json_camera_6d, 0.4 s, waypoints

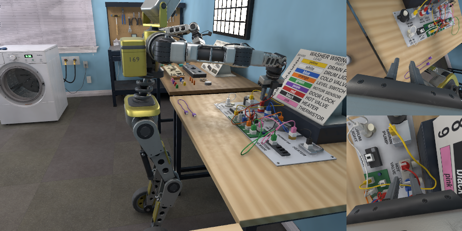R 484 -94 1262, -5 80 60, 98 -7 17, 28. L 198 -372 1546, 30 95 -9, -46 6 -89, 28. Base. Camera 515, 0 -92 -39
{"right": {"position": [0.484, -0.094, 1.262], "rotation": [-0.180, -0.598, 0.781, 0.982, -0.068, 0.174], "gripper": 0.028}, "left": {"position": [0.198, -0.372, 1.546], "rotation": [0.837, -0.311, -0.451, -0.457, 0.059, -0.888], "gripper": 0.028}, "base": [0.000, 0.000, 0.000]}

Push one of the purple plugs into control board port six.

{"right": {"position": [0.473, -0.177, 1.200], "rotation": [-0.113, -0.609, 0.785, 0.994, -0.066, 0.092], "gripper": 0.028}, "left": {"position": [0.185, -0.334, 1.503], "rotation": [0.976, -0.142, 0.164, 0.161, -0.037, -0.986], "gripper": 0.028}, "base": [0.000, 0.000, 0.000]}
